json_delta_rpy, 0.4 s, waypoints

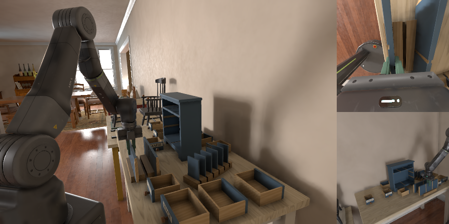R 45 458 883, 0 0 -100, 76 65 0, 12. Base. Camera 533 -231 1252, -38 90 -21, 93 38 -4

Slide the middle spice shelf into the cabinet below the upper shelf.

{"arm": {"position": {"x": -7.9, "y": 10.6, "z": 39.6}, "rotation": {"roll": 1.1, "pitch": 3.6, "yaw": -7.8}, "grip": 0.00}, "base": {"forward": -0.1, "left": 0.1, "turn_left": 0.0}}
